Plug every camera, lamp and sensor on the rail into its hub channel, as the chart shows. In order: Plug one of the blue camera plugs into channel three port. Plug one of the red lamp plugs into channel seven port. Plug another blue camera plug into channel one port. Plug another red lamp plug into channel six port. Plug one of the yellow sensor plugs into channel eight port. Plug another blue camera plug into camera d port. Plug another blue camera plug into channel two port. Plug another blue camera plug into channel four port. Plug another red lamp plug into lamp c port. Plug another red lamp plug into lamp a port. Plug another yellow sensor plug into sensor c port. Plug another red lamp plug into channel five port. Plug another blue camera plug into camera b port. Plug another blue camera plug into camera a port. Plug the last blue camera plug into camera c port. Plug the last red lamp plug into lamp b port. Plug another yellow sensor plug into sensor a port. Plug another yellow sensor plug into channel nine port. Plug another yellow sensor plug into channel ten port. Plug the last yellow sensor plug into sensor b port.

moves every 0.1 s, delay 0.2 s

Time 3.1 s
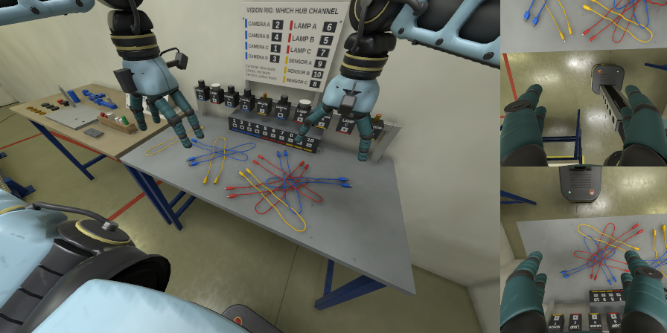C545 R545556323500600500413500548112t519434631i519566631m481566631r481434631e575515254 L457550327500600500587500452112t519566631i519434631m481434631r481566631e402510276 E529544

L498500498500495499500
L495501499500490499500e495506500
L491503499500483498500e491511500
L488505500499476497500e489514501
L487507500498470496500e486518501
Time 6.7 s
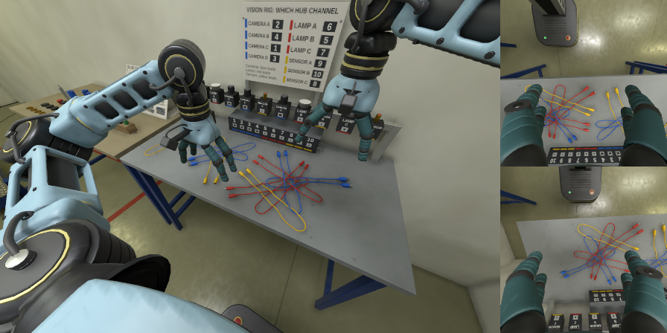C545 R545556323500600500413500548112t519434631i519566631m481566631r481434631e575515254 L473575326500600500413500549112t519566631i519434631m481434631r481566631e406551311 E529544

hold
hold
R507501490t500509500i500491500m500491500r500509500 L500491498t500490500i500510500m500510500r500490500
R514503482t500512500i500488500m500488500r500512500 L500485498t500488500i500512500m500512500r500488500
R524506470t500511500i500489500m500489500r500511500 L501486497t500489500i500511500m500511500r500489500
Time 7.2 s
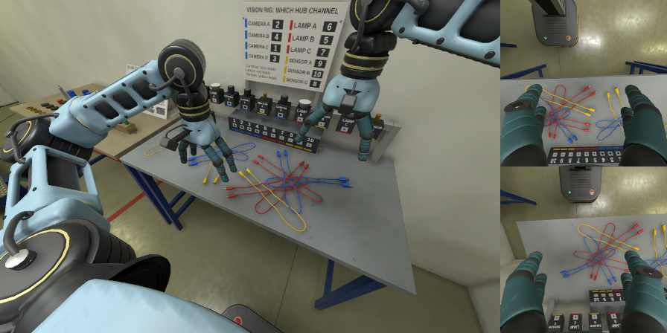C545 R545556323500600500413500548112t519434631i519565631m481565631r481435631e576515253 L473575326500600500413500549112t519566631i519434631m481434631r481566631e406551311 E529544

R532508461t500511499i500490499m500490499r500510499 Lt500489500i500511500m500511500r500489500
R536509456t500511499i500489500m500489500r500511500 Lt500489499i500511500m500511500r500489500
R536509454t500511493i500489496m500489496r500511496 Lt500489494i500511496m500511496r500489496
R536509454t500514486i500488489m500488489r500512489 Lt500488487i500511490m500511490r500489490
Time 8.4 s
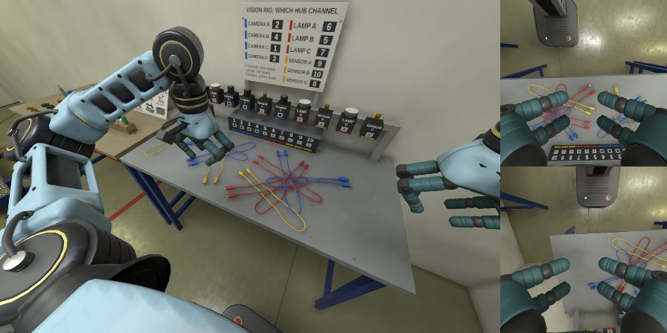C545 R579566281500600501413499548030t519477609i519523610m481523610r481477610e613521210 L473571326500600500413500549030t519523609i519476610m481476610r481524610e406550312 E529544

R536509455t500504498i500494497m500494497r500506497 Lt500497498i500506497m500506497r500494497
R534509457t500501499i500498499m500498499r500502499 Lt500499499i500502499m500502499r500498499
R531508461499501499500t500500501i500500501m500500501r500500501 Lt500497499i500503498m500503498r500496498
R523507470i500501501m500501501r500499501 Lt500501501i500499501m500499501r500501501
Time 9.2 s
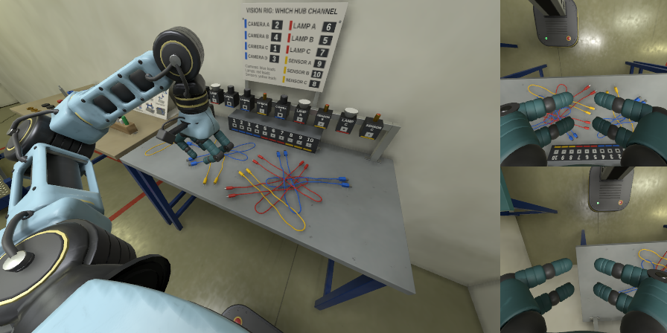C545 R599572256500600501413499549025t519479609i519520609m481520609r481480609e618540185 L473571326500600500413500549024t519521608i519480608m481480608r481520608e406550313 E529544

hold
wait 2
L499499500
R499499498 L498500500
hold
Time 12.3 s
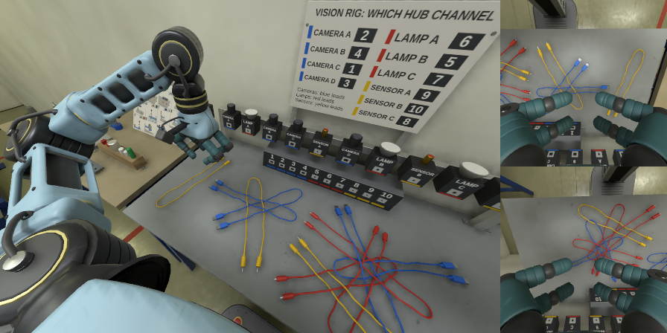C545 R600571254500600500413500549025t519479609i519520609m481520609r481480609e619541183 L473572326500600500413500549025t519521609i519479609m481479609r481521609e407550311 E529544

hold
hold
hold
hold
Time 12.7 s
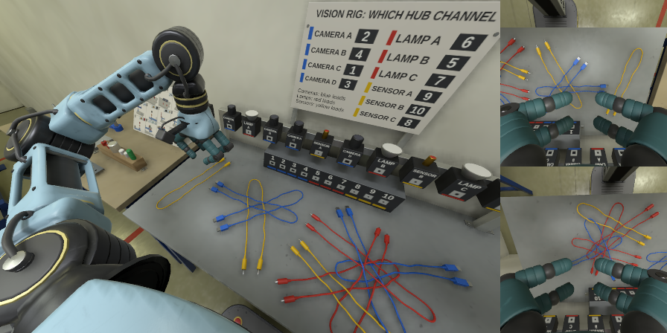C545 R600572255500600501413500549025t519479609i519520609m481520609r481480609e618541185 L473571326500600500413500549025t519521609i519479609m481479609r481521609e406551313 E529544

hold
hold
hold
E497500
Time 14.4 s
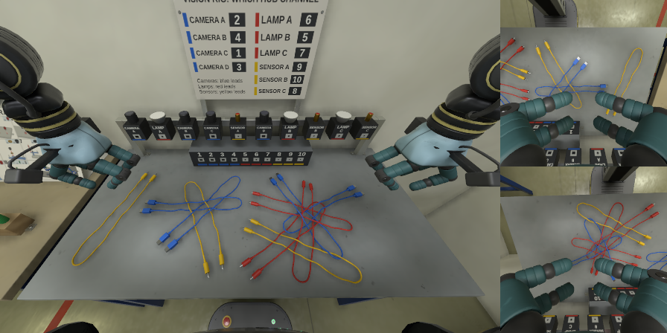C547 R574571300500600500400500501025t519479609i519520609m481520609r481480609e625540247 L429570302500600500400500501025t519521609i519479609m481479609r481521609e377550257 E500547

R502521511500498500500 L500520499
R503536520500496500500 L500531499
R504546526500495500500 L500536499
R504553530501495500500 L500532499
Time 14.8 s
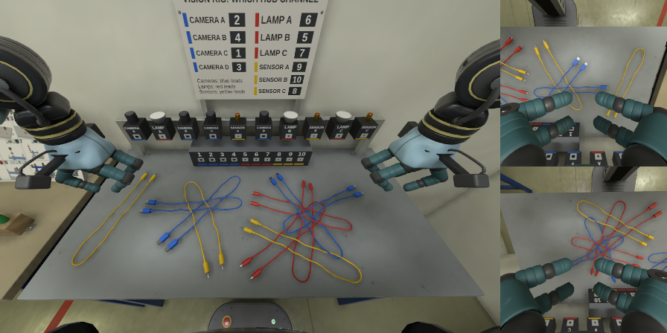C547 R575577304500600500400500499025t519479609i519520609m481520609r481480609e624541249 L429576302500600500400500501025t519521609i519479609m481479609r481521609e376551255 E500547

R505556531501495500500 L500523499
R505556531502494500500e494502518 L499512499
R505556530502494500500
R505552529502494500500
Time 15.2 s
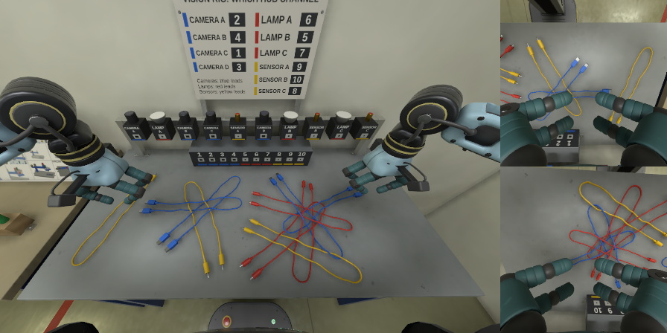C547 R576597315500600499400500492025t519479609i519520609m481520609r481480609e623542255 L429586302500600500400500501025t519521609i519479609m481479609r481521609e375553252 E500547

R504547526502495500500
R503536520502496500500e493509518
R503525513e496508511
R501513506e498506506
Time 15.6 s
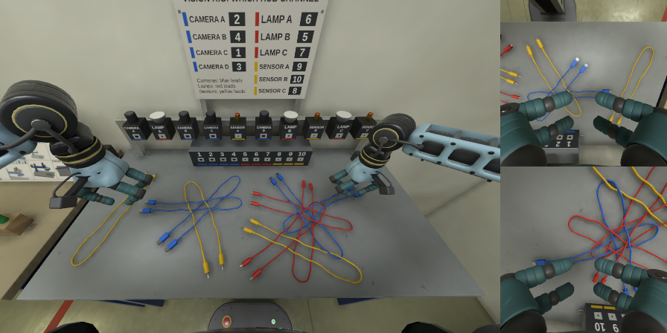C547 R578614325500600499401500486025t519479609i519520609m481520609r481480609e620543262 L429586302500600500400500501025t519521609i519479609m481479609r481521609e375553252 E500547

hold
hold
hold
hold
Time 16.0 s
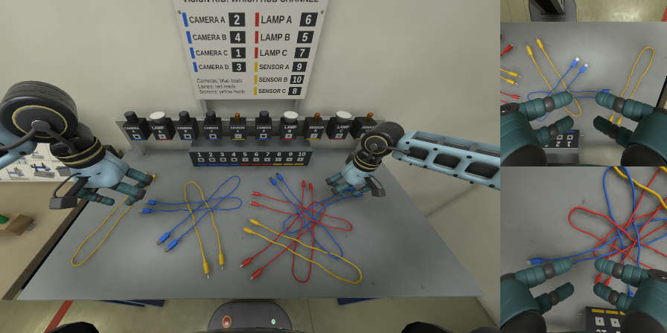C547 R578617327500600500401500485025t519479609i519520609m481520609r481480609e619545264 L429586302500600500400500501025t519521609i519479609m481479609r481521609e375553252 E500547

hold
B500501500
B502507500
R500499499 B505519500
B508533500
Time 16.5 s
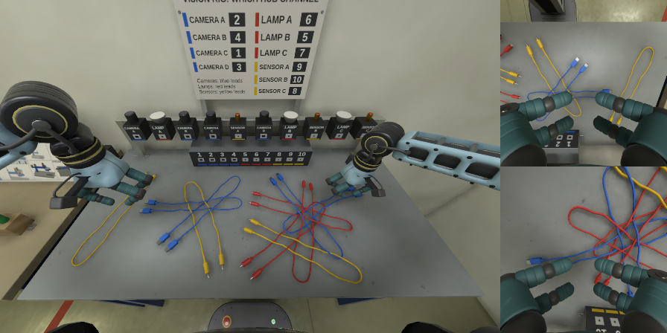C547 R578617327500600501401500485025t519479609i519520609m481520609r481480609e618545264 L429586302500600500400500501025t519521609i519479609m481479609r481521609e374553252 E500547

B510544500
B512551500
B514555500
L502499498 B514555500
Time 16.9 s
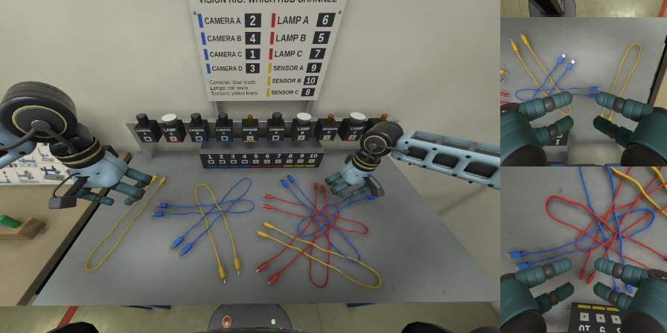C547 R578617327500600501401500485025t519479609i519520609m481520609r481480609e619545264 L428586302500600500400500501025t519521609i519479609m481479609r481521609e375553251 E500547

B512552500
B510545500
B508535500
B506522501
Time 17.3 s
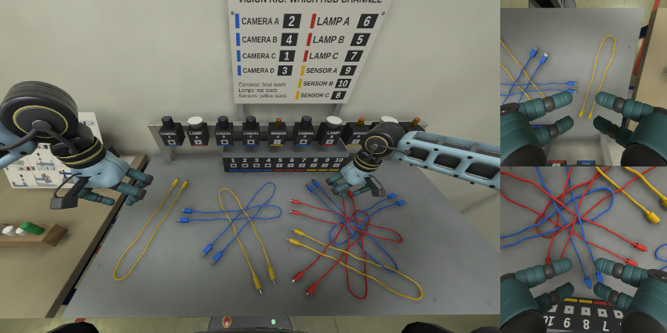C547 R579617326500600500401500485025t519479609i519520609m481520609r481480609e620545263 L429586301500600500400500501025t519521609i519479609m481479609r481521609e376553251 E500547

B503509501
hold
hold
hold
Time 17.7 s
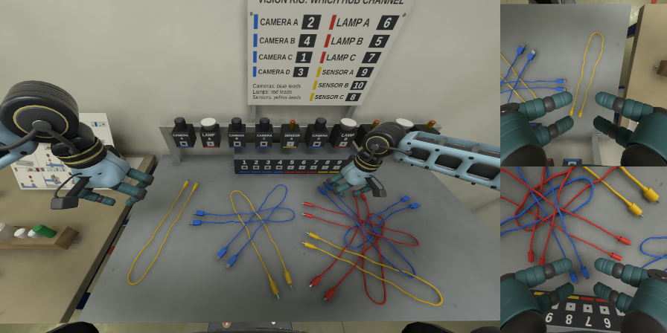C547 R579617326500600501401500485025t519479609i519520609m481520609r481480609e621545263 L430586301500600500400500501025t519521609i519479609m481479609r481521609e376553252 E500547

hold
hold
hold
hold
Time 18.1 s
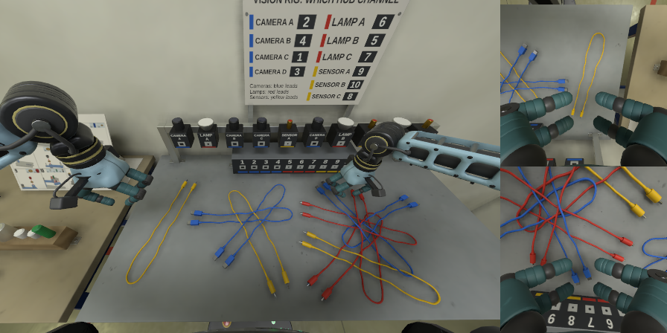C547 R578617327500600501401500485025t519479609i519520609m481520609r481480609e620545264 L429586302500600500400500501025t519521609i519479609m481479609r481521609e375553252 E500547

hold
hold
hold
hold
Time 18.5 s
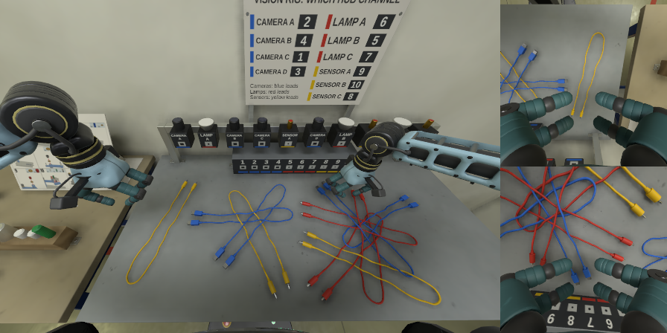C547 R578617327500600501401500485025t519479609i519520609m481520609r481480609e619545264 L429586302500600500400500501025t519521609i519479609m481479609r481521609e375553252 E500547

R498509507500499500500
R496520515500498500500
R494532525500497500500
R493537530500497500500
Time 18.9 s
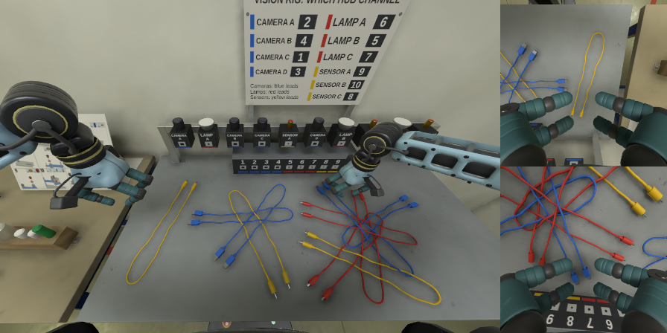C547 R578620329500600500401500484025t519479609i519520609m481520609r481480609e618546267 L429586302500600500400500501025t519521609i519479609m481479609r481521609e375553252 E500547

R494532526500497500500
R496522518
R498511509
R499505503
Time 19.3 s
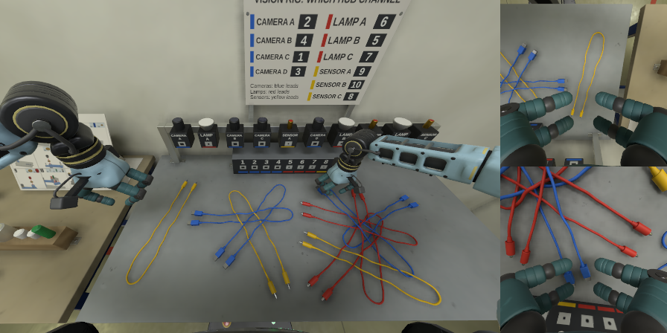C547 R576632338500600499402500481025t519479609i519520609m481520609r481480609e611549276 L429586301500600500400500501025t519521609i519479609m481479609r481521609e375553251 E500547

hold
hold
hold
R500505499500494500500
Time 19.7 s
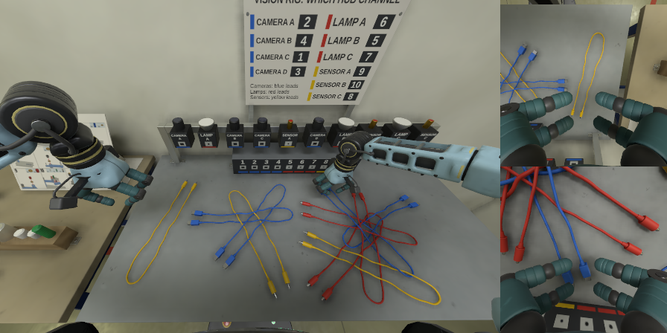C547 R575633340500600500402500481025t519479609i519520609m481520609r481480609e610549278 L429586301500600500400500501025t519521609i519479609m481479609r481521609e375553252 E500547

R501510499500489500500
R501516500501484500500
R502519501501482500500
R501524500500483500500
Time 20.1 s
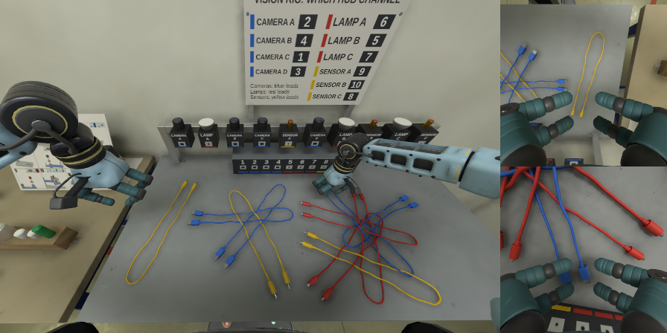C547 R576636340500600500405500470025t519479609i519520609m481520609r481480609e610551278 L429586301500600500400500501025t519521609i519479609m481479609r481521609e375553252 E500547

R501527500500486500500
R500524499
R500517499
R500509499501499500500
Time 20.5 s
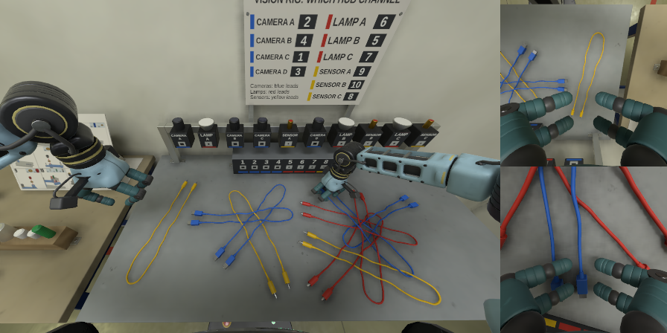C547 R576645340500600499411500454025t519479609i519520609m481520609r481480609e608555280 L429586301500600500400500501025t519521609i519479609m481479609r481521609e375553252 E500547

hold
hold
hold
Rt500505500i500495500m500495500r500504501
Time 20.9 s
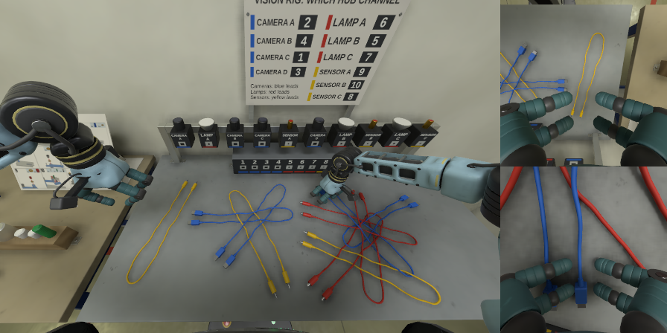C547 R576647341500600501412501453025t519479609i519520609m481520609r481480608e608556281 L429586302500600500400500501025t519521609i519479609m481479609r481521609e375553252 E500547

hold
Rt500505500i500495500m500495500
Rt500505500i500495500m500495500r500503502
Rt500505500i500495500m500495500r500503502
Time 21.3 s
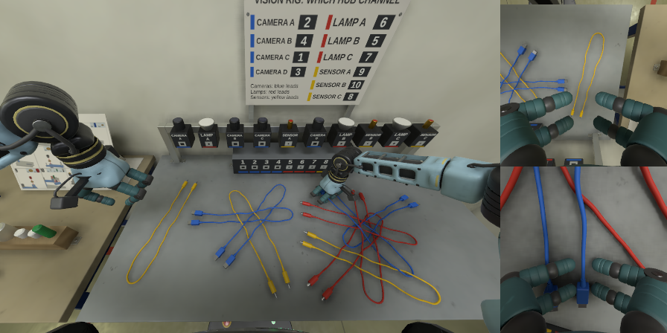C547 R576647341500600501412501453016t519484609i519516609m481516609r481484607e608556281 L429586302500600500400500501025t519521609i519479609m481479609r481521609e375553252 E500547

Rt500505500i500495500m500501500r500498502
Rt500505500i500495500m500501500
Rt500505500i500495500
Rt500505500i500495500
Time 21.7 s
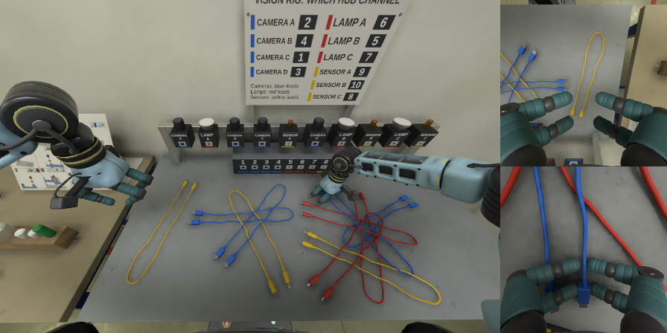C547 R576647341500600501412501453004t519490609i519511609m481515609r481485608e608556281 L429586302500600500400500501025t519521609i519479609m481479609r481521609e376553252 E500547

Rt500505500i500495500
Rt500503497i500495497m500495497r500503499
Rt500508493i500488490m500487491r500511493
Rt500512488i500482483m500481485r500518487
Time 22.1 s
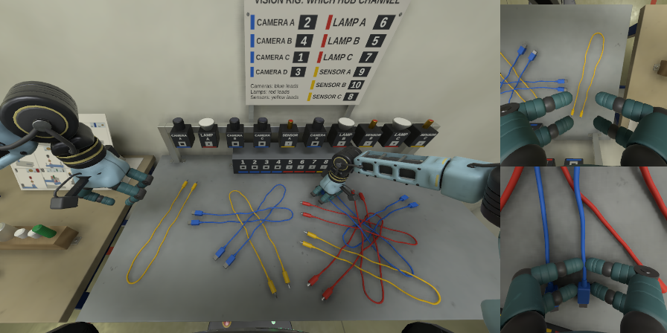C547 R576647341500600501412501453001t519492610i519509610m481515609r481485608e608556281 L429586302500600500400500501025t519521609i519479609m481479609r481521609e375553252 E500547

Rt500513488i500481482m500482484r500517487
Ri500482484m500482485r500516489
R501498498t500512490
R501493498i500484486
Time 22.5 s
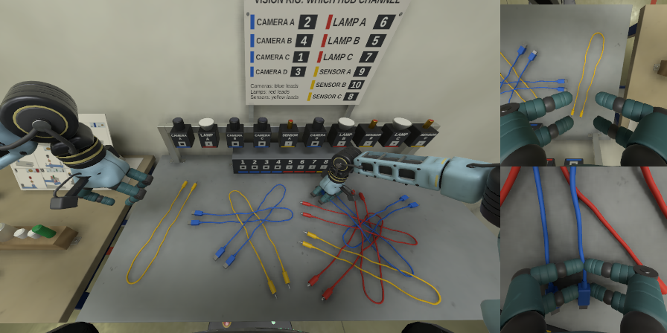C547 R576647340500600501412501453000t519494608i519506607m481513608r481488606e608556281 L429586302500600500400500501025t519521609i519479609m481479609r481521609e375553252 E500547

R501486499e501492499 Le500500500
R500480499
R500479499
R500483498
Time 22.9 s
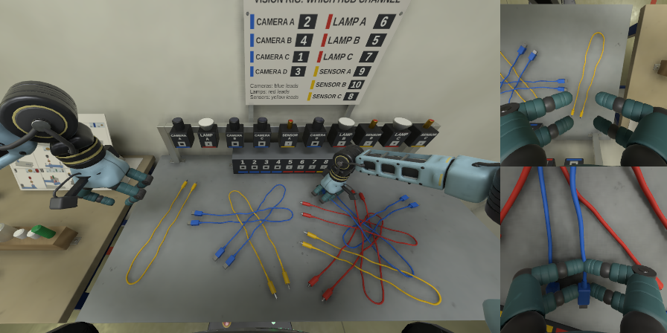C547 R576643340500600500412500453000t519494607i519506607m481513608r481488606e609553279 L429586301500600500400500501025t519521609i519479609m481479609r481521609e375553251 E500547

R500489499
hold
hold
hold
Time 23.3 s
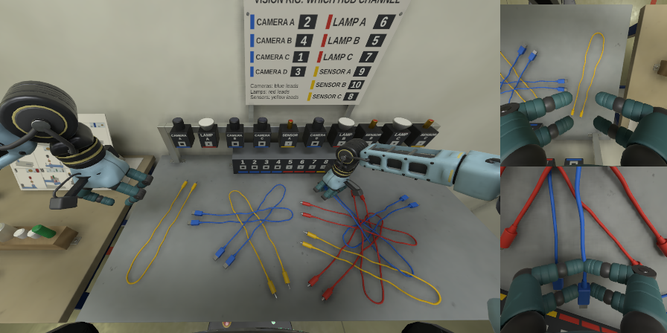C547 R576639340500600500412500453000t519494607i519506607m481513608r481488606e610552279 L429586302500600500400500501025t519521609i519479609m481479609r481521609e375553252 E500547

hold
R490493500500502500500
R478487501500505500500
R461480504501509500500
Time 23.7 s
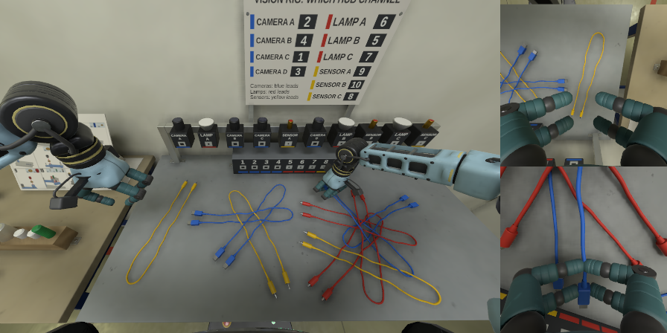C547 R575638340500600500411500454000t519494607i519506607m481513608r481488606e609551279 L429586301500600500400500501025t519521609i519479609m481479609r481521609e375553252 E500547

R448477506501512501500
R439481507501514501500
R434488507501514501500e463493527
R432496506501515500500
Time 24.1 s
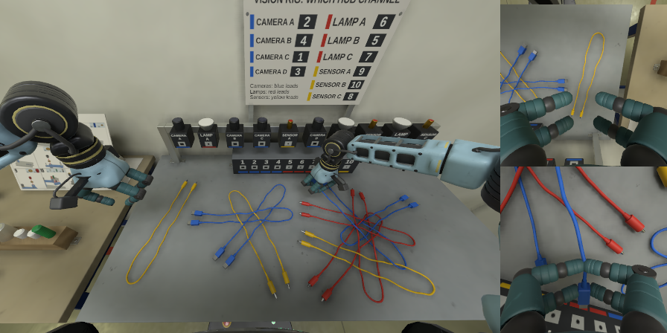C547 R559631342500600501406500466000t519495607i519506607m481513608r481488606e603549285 L429586302500600500400500501025t519521609i519479609m481479609r481521609e375553252 E500547

R432500507502515500500
R434507507502515501500
R437512507502514501500
R449516512501511501500
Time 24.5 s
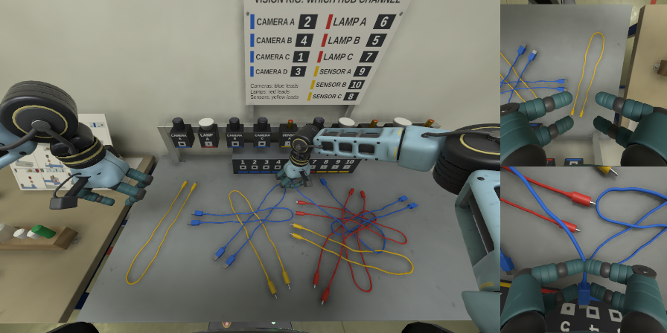C547 R535631345500600502401501484000t519495607i519506607m481513608r481488606e586548295 L429586301500600500400500501025t519521609i519479609m481479609r481521609e375553252 E500547

R463515518501508501500
R480511520
R492507516
R500504510
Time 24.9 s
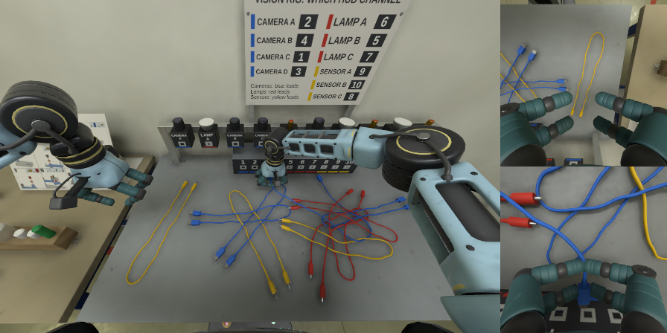C547 R520636351500600502400500495000t519495607i519506607m481513608r481488606e571554299 L429586301500600500400500501025t519521609i519479609m481479609r481521609e376553251 E500547

hold
R502500501
R501499500501500500500
hold
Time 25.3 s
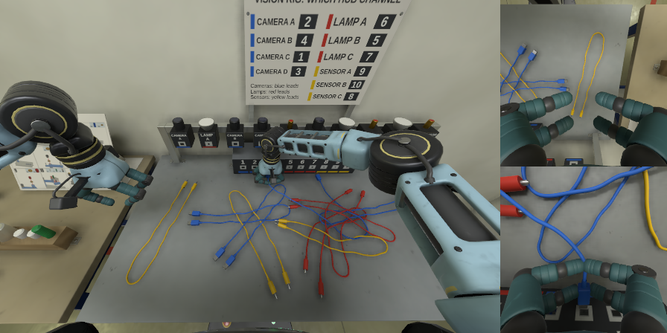C547 R519638354500600503400500495000t519495607i519506607m481513608r481488606e569556300 L429586301500600500400500501025t519521609i519479609m481479609r481521609e375553251 E500547

hold
hold
R500500503500500504500
R499500507500500507500
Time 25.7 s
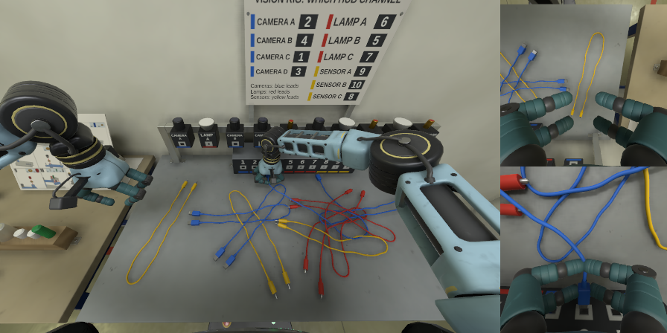C547 R519638354500600504400500495000t519495607i519506607m481513608r481488606e569556300 L429586301500600500400500501025t519521609i519479609m481479609r481521609e376553251 E500547

R499499509
R500499509500500504500
R500500508
R501500507
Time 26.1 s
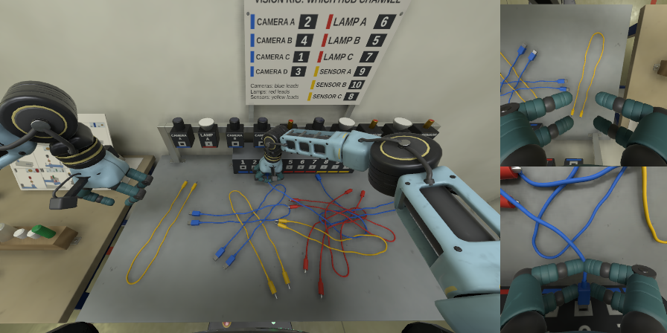C547 R518638357494600503400494495000t519495607i519506607m481513608r481488606e569557300 L429586301500600500400500501025t519521609i519479609m481479609r481521609e375553251 E500547

R501499504
hold
hold
hold
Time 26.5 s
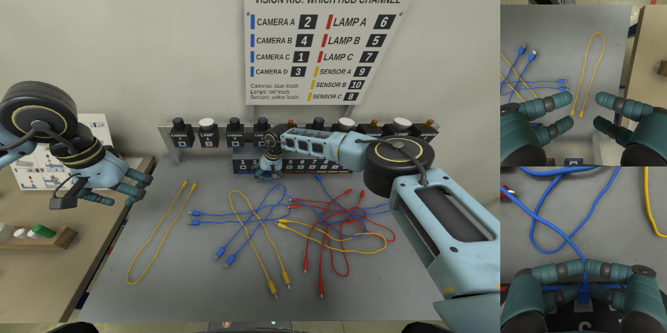C547 R518638359493600503400493495000t519495607i519506607m481513608r481488606e568559300 L429586302500600500400500501025t519521609i519479609m481479609r481521609e376553252 E500547

R501500504
R501501506
R501501509
R501500511
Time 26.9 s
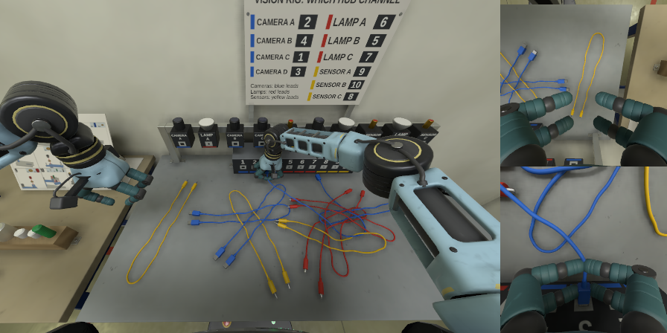C547 R518638360493600503400493495000t519495607i519506607m481513608r481488606e567559300 L429586302500600500400500501025t519521609i519479609m481479609r481521609e375553252 E500547

hold
R501500508
hold
hold
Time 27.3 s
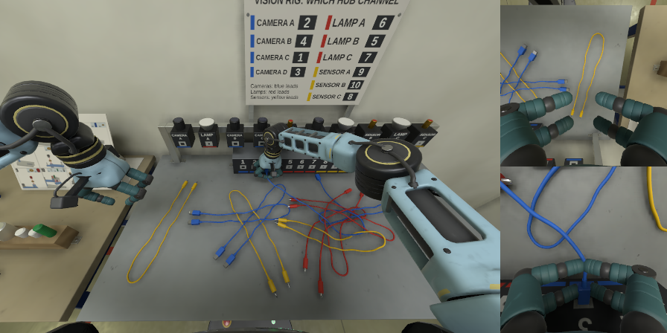C547 R518638362493600503400493495000t519495607i519506607m481513608r481488606e564560301 L429586302500600500400500501025t519521609i519479609m481479609r481521609e376553253 E500547

hold
R502499501t500510492i500485487
R502497497t500505495i500491492m500487490r500511493
R503488491499501499500t500494500i500504499m500498497r500500499
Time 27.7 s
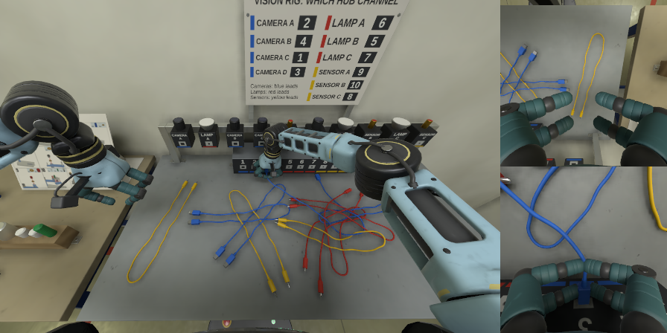C547 R518638362493600504400493495000t519495607i519506607m481513608r481488606e565560301 L429586302500600500400500501025t519521609i519479609m481479609r481521609e376553253 E500547

R507476484499502499500t500488501i500514502m500506500r500493502
R524465477499508499500t500487502i500516502m500507500r500492502
R544461473499514499500t500489502i500513501m500507500r500492502
R563469476499520499500t500495501i500506501m500504501r500496502
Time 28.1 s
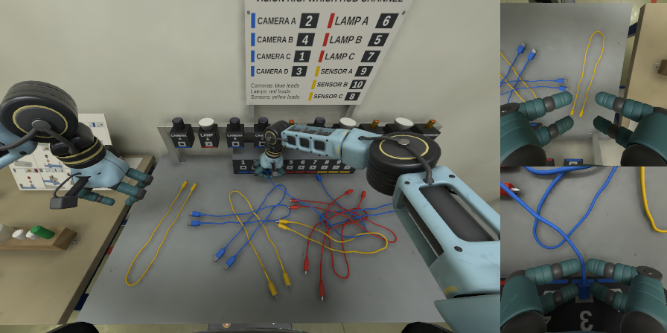C547 R521632357494600504400494499015t519484608i519516608m481517609r481483608e573554298 L429586301500600500400500501025t519521609i519479609m481479609r481521609e376553250 E500547

R573482483498524499500i500501500m500501500e553480477
R578492487497526499500
R579497488497527499500i500499500
R579499486497527498500r500501500
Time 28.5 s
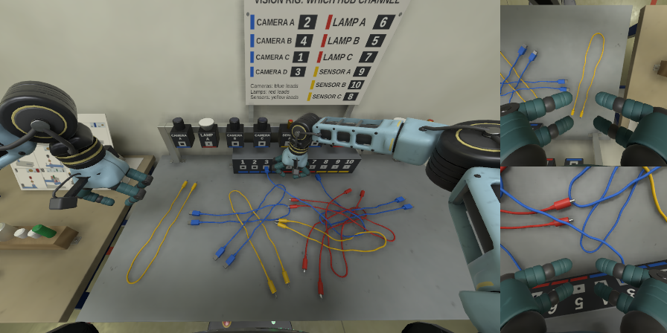C547 R544624351496600505403495525026t519479609i519521609m481521609r481479609e592546291 L429586302500600500400500501025t519521609i519479609m481479609r481521609e375553252 E500547

R580500485497527498500
R580502485497527498500
R579506486497527499500
R572513488497525499500
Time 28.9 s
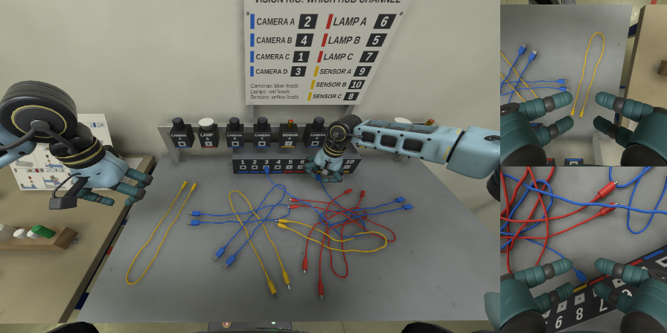C547 R572623347498600503417497555025t519479609i519521609m481521609r481480609e607546280 L429586301500600500400500501025t519521609i519479609m481479609r481521609e375553252 E500547

R562520489498521498500
R542522492499514498500
R523519495500508499500
R509513498
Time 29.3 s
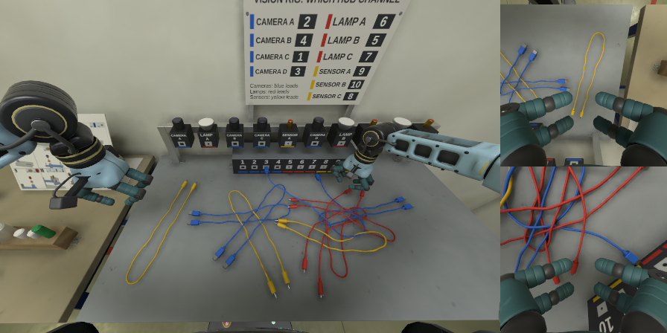C547 R594629343499600500434499575025t519479609i519521609m481521609r481480609e614549273 L429586302500600500400500501025t519521609i519479609m481479609r481521609e375553252 E500547

hold
R500502499
hold
R500500498
